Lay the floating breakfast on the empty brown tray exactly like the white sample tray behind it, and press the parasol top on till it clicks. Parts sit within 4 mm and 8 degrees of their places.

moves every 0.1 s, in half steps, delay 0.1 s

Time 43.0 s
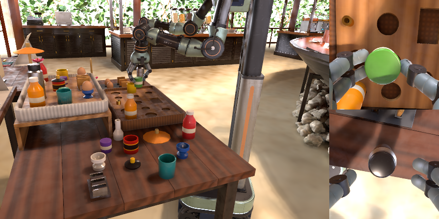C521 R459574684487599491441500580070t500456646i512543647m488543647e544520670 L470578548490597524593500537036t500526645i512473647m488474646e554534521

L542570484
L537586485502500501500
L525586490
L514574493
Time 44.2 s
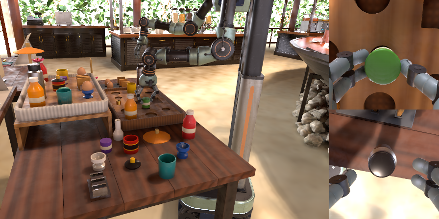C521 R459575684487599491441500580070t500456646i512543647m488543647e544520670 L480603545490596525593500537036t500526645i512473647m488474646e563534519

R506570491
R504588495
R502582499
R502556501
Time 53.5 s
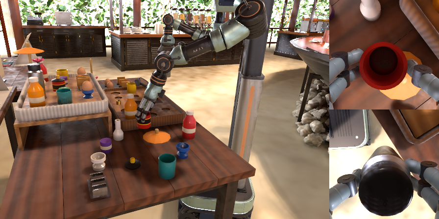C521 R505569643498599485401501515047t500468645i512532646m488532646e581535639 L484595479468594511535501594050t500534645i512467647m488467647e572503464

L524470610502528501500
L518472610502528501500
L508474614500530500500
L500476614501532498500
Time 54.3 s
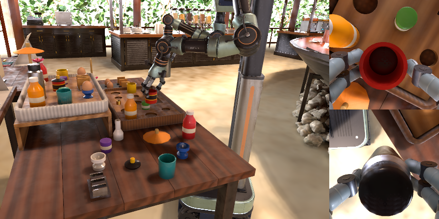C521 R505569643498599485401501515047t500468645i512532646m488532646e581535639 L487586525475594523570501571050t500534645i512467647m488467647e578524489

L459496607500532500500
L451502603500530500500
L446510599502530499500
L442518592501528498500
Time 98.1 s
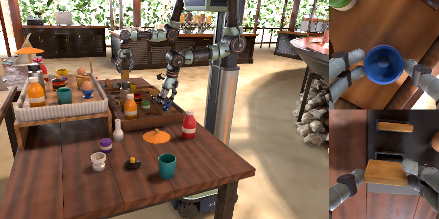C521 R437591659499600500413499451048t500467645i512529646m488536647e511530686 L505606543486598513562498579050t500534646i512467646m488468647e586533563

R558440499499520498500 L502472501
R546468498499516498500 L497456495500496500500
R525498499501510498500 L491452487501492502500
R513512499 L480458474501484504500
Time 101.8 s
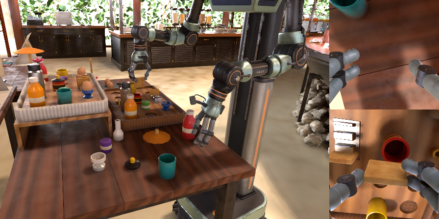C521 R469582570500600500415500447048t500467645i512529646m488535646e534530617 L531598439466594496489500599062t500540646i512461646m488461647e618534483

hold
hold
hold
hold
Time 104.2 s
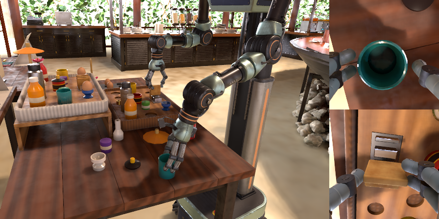C521 R492594575500600500415500448048t500467645i512529646m488535646e556529622 L506610419465594497489499599071t500545646i512457646m488456647e587527466

L502498501
hold
Lt500496500i500504500m500504500
R502502501498498501500 L502498501t500488500i500512500m500512500
R502506501 Li500512500m500512500
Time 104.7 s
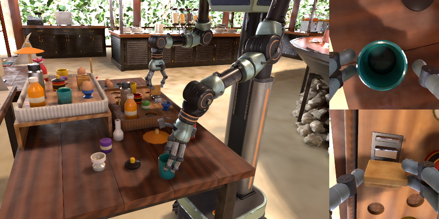C521 R492594575500600500415500447048t500467645i512529646m488535646e556529622 L506610419465594496489500599070t500544646i512457646m488457647e587527466

R504508501498498501500 Lt500488500i500512500m500512500
R502508501 Lt500498500i500501500m500501500
R502510501 Lt500496499i500502500m500502500
R502510501 Lt500492498i500505499m500504499
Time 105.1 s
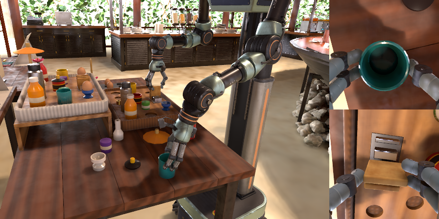C521 R492595575499600499416499446048t500467645i512529646m488535646e556529623 L506610419465594496489500599051t500535646i512466647m488467647e587527466

R502510501 Lm500505499
R502510501 Lt500491498i500508499m500507499
R502510501
R502510501
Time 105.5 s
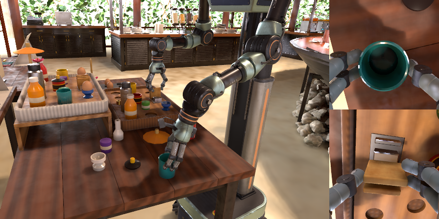C521 R492598575499600499416499446048t500467645i512529646m488535646e557529622 L506610419465594496489500599051t500534646i512466647m488466647e587527466

R502508501
R500508500
R502510501
R502510501
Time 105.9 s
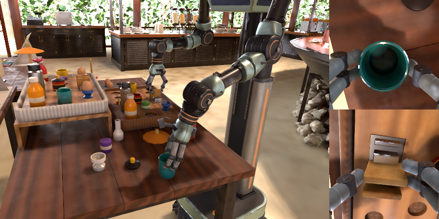C521 R492600575499600499416499446048t500467645i512529646m488535646e557529621 L506610419465594496489500599050t500534646i512466647m488467647e587527466

hold
hold
hold
Rt500502500m500496500 L505478505500502500500
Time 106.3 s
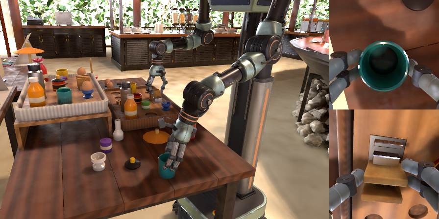C521 R492601575499600499416499446048t500467645i512529646m488535646e557530620 L506610419465594496489500599050t500534646i512466647m488467647e587527466

Rt500499500m500499500 L511456513500506500500
Rt500498500i500502500m500502500 L522436533500514500500
Rt500497500i500503500m500503500 L537428554500524500500
Rt500497500i500505500m500504500 L546426568500530500500
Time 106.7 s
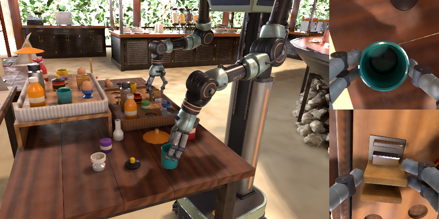C521 R492601575499600499416499446051t500465645i512530646m488537646e557530620 L509601424465594499495500600050t500534646i512466647m488467647e592529468

R501496502t500492500i500511500m500508500 L550428576500534500500
R501478502m500505500 L551434578500536500500
R500460500m500502500 L553438581501538498500
R491448495500494500500 L554440583502540499500
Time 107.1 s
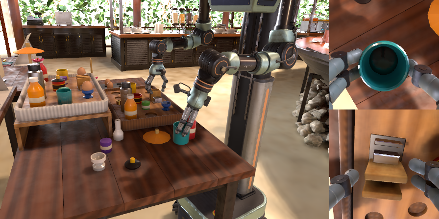C521 R492600575499600498416499446064t500459645i512538646m488542646e557529621 L518589437465594505516501599050t500534646i512466647m488467647e606533476

R480450490500486500500i500502501 L554444583502538499500
R463462484500476500500 L556448584502538501500
R452478479502468499500 L554450585502540501500
R447492475502464499500 L551458580502538499500
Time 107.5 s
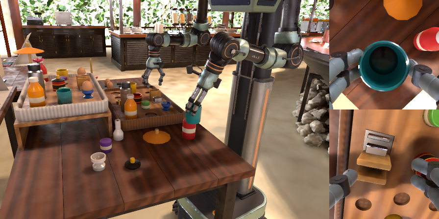C521 R486590573499600498423499437068t500457645i512542647m488542646e552530621 L531576456469594515544500590050t500534646i512466647m488467647e616534485

R445500473500462500500 L545470570501532498500
R445506475500462500500 L532492548500522500500
R447508475500464500500 L519506528500512500500
R458508478502470501500 L508510510
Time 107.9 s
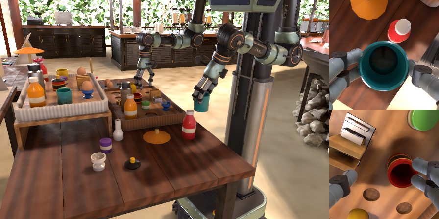C521 R475591567500600499442500418068t500457645i512542647m488542646e542532613 L538572469472594521561500579050t500534646i512466647m488467647e621534496

R471506484501478502500 L503504503502502499500
R486502492
hold
hold
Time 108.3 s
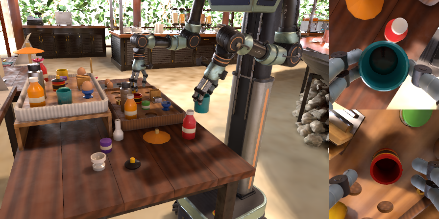C521 R469592564500600500453500412068t500457645i512542647m488542646e537533607 L539573469474594522562499578050t500534646i512466647m488467647e621534497

hold
B500500499
B501498492
B503494480
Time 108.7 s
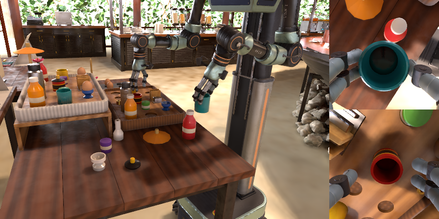C521 R469592565500600500453500412068t500457645i512542647m488542646e537533607 L539573469474594522562499578050t500534646i512466647m488467647e621534497

B506490465
B508486450
B509482438
B510479429
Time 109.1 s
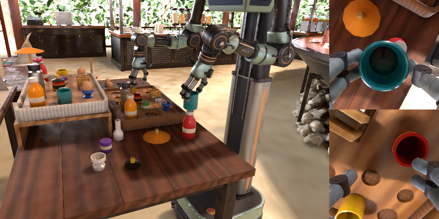C521 R467592581500600500443500418068t500457645i512542647m488542646e538533614 L526573478476594525570499571050t500534646i512466647m488467647e613534496

B510478425
B511478422
L504498501499500502500 B511478423
B510480430
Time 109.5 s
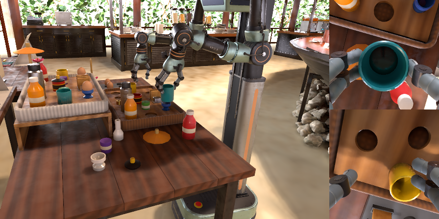C521 R468592613500600500427500432068t500457645i512542647m488542646e545533630 L503573501482594529584499554050t500534646i512466647m488467647e593534499

B509482436
B507485448
B506489460
B503493476
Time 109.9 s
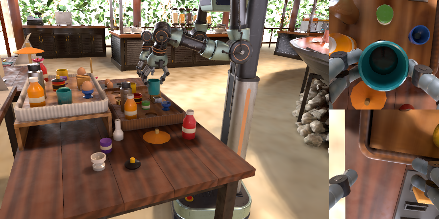C521 R474592638500600500416500445068t500457645i512542647m488542646e553533642 L489573521487594532592500539050t500534646i512466647m488467647e576534505

L504498495
hold
hold
hold
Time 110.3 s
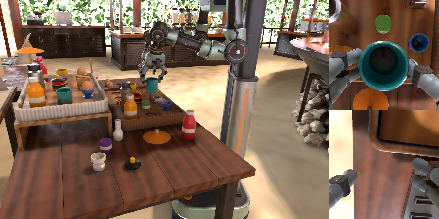C521 R476592642500600500415500447068t500457645i512542647m488542646e555533645 L488573525488594532593500537050t500534646i512466647m488467647e573534507

hold
hold
hold
hold
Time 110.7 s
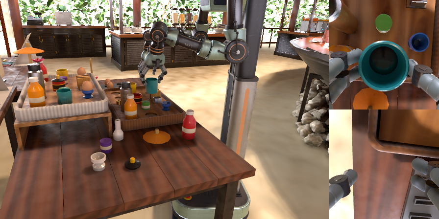C521 R475592642500600500415500447068t500457645i512542647m488542646e555533645 L488573524488594532593500537050t500534646i512466647m488467647e573534507

hold
R485502500 L502514499
R465506501 L502534499
R439514502 L503558497
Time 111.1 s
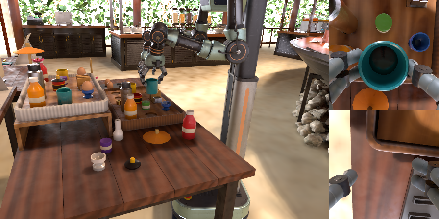C521 R475592642500600500415500447068t500457645i512542647m488542646e554533645 L488574524487594532593500537050t500534646i512466647m488467647e573534507

R420518503 L502576494
R411520507 L504586495
R407518506 L504584495
R410518504 L505566497
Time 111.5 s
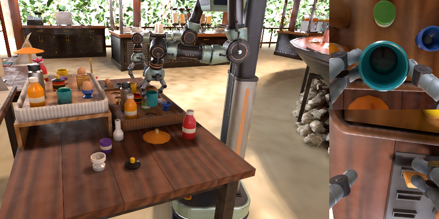C521 R457597643500600500415500447068t500457645i512542647m488542646e539531641 L488591524488594532593499537050t500534646i512466647m488467647e574534506

R414518504 L505548497
R432514504 L502524499
R452510501499498502500
R477504502
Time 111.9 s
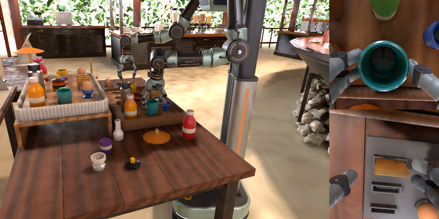C521 R442600643500600500415500447068t500457645i512542647m488542646e519524638 L488600523488594532593499537050t500534646i512466647m488467647e574534506

hold
L504496501502500501500
hold
L502498499
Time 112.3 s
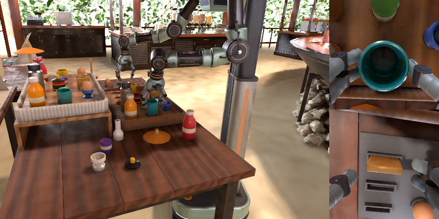C521 R439601644500600500415500447068t500457645i512542647m488542646e516522638 L488600523487594533593500537050t500534646i512466647m488467647e574534506

R502500499
R501514498
R501528498
R501534498
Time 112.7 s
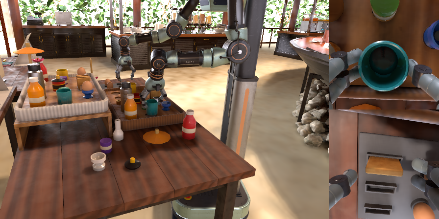C521 R439602644500600500415500447068t500457645i512542647m488542646e515522638 L488600523487594533593500537050t500534646i512466647m488467647e574534505

R502532499
R502518501
R502506501
hold
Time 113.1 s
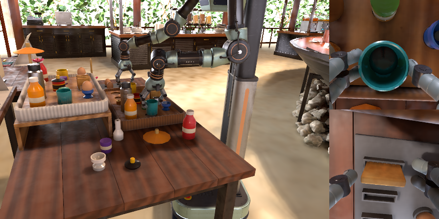C521 R438609643500600500415500447068t500457645i512542647m488542646e512520637 L488600523487594533593500537050t500534646i512466647m488467647e575534505

hold
Rt500504500i500496500m500496500
Rt500511500i500489500m500489500 L500500500
Rt500504500i500497500m500497500 L498502501499500502500
Rt500502500i500498500m500498500 L498502501
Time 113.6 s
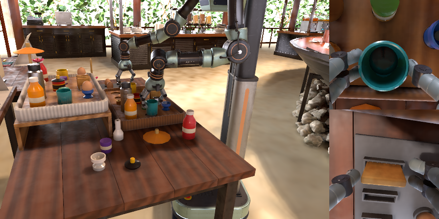C521 R438609643500600500415499447056t500463645i512537647m488536647e512520637 L488600523487594533593500537050t500534646i512466647m488467647e574534505

Rt500501500i500499500m500499500 L500504500
Rt500505500i500495500m500496500 L500506500
Rt500507499i500494499m500495499 L500508500
Rt500501500i500499500m500499500 L500508500
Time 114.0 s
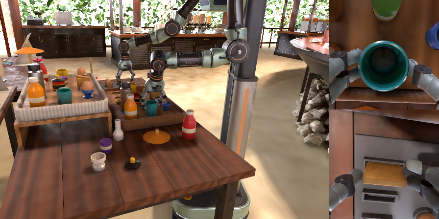C521 R439609643500600500415499447053t500465645i512534647m488535647e512520637 L487601523487594533593500537050t500534646i512466647m488467647e574534506

Rt500502500i500499500m500497500 L502508499
Rt500504499i500498499m500495499 L502508499
L502508499
Rt500506499i500497499m500494499 L502504501
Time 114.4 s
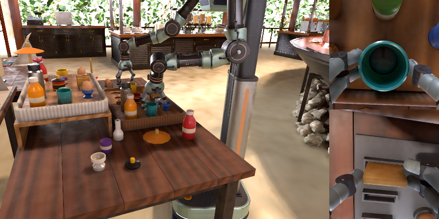C521 R439609643500600500415500447050t500466645i512532646m488535646e512520637 L487604523487594533593500537050t500534646i512466647m488467647e574534506

Ri500498500
hold
hold
R502476499 Lt500496499i500504499m500504499
R507456498500502500500 Lt500499500i500501500m500501500
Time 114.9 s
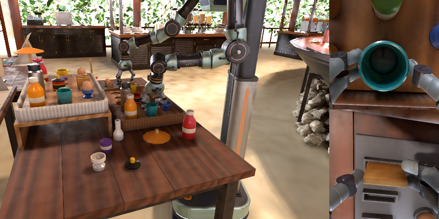C521 R439609644500600500415500447048t500467645i512529646m488535646e512520637 L487604523487594533593500537050t500534646i512466647m488467647e574534506

R525440492 Lt500501500i500498500m500498500
R550436485501504498500 Lt500502500i500497500m500497500
R575438477501506498500 L502500499t500504500i500496500m500496500
R588442472500508500500 L502498499t500508500i500492500m500492500
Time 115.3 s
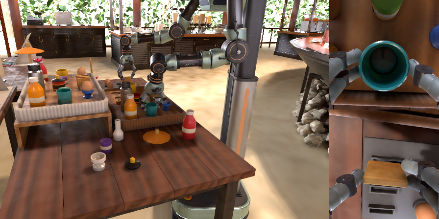C521 R443599642500600500415500448048t500467645i512529646m488535646e521525638 L487604523487594533593500537054t500536646i512465647m488465647e574534506

R600450469500510500500 L502480499t500508500m500492500
R602454468501510498500 L502458501
R605458466501510498500 L499430496498496499500
R605460466501510498500 L497412489498492499500m500499500
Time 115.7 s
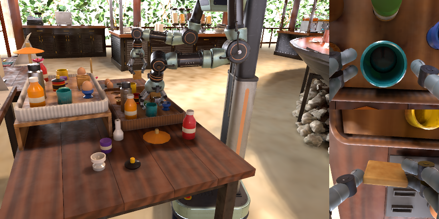C521 R462588636499600500411500454048t500467645i512529646m488535646e542533637 L488600523487593533593500537069t500543646i512458647m488457647e574534506

R606464467498510499500 L492416475498482499500
R607468465498510499500 L487432463496472499500
R600476467501508498500 L483458454497466497500
R593486469501508498500 L480474451497464497500
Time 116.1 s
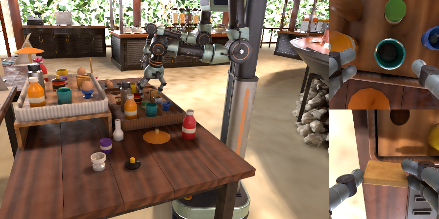C521 R480581631499600500409499459048t500467645i512529646m488535646e562535634 L486586520484594530589501545070t500544646i512457647m488457647e575533501

R566500479501506498500 L481490449497464497500
R536512489 L480498451497464497500
R513512497 L482508454497462497500
R506508500 L480512453497462497500
